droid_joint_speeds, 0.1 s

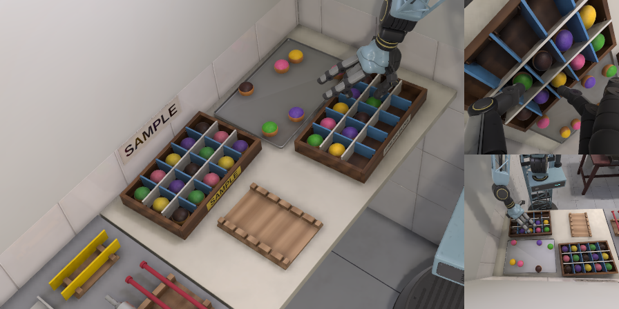R joints 19 17 -17 128 38 37 -104, 526 -222 84, 24 19 -95, 76 58 30, 63, tips 0 -44 176, 30 123 159, 0 42 178, -30 124 157. Torso joints 438. Base. Camera 39 1065 1508, 39 -51 -77, -87 -48 -13

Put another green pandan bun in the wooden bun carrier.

[-0.04, 0.12, -0.04, -0.42, -0.38, 0.34, 0.05, 0.58, 0.000, 0.000, 0.000, 0.000, 0.000, 0.000, 0.000, 0.000, 0.000, 0.000, 0.000, 0.000, 0.000, 0.000, 0.000, 0.00]
